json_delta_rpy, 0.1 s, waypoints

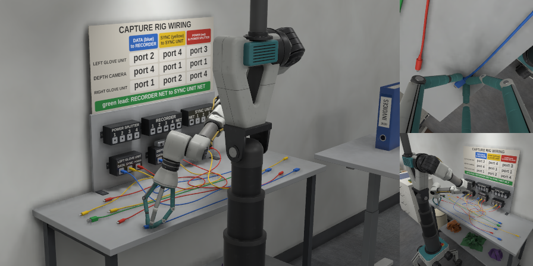R 256 177 8, 12 29 -95, -98 -11 -16, 7, tips 0 -15 198, 2 4 195, -9 5 197. Base. Camera -1193 1428 843, 68 -69 -26, -71 -70 1

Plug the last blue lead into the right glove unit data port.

{"arm": {"position": {"x": -1.5, "y": -4.0, "z": -9.4}, "rotation": {"roll": -0.7, "pitch": 0.4, "yaw": 0.8}, "grip": 0.02, "thumb": {"thumb_x": 0.0, "thumb_y": 17.6, "thumb_z": -5.6}, "index": {"index_x": -10.9, "index_y": -9.5, "index_z": -5.8}, "middle": {"middle_x": 19.8, "middle_y": -10.9, "middle_z": -8.0}}, "base": {"forward": 0.1, "left": -0.6, "turn_left": 0.0}}
